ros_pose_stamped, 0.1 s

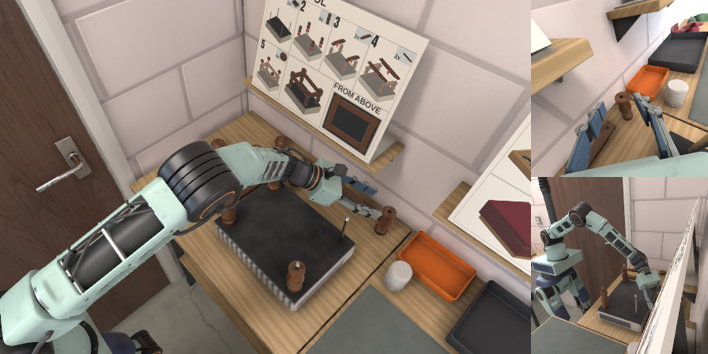R 777 -150 142, 61 -61 -50, -71 -71 0, 62. Base. Camera 215 -357 924, 42 46 -79, 73 -68 -1
pose: {position: {x: 0.7767, y: -0.1504, z: 0.1415}, orientation: {x: 0.800, y: -0.332, z: 0.462, w: 0.192}}
gripper: {position: 0.0618}
base: {forward: 0.0000, left: 0.0000, turn_left: 0.000}

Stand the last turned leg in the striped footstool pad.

pose: {position: {x: 0.7843, y: -0.1605, z: 0.1272}, orientation: {x: 0.797, y: -0.334, z: 0.464, w: 0.194}}
base: {forward: -0.0001, left: -0.0002, turn_left: 0.000}
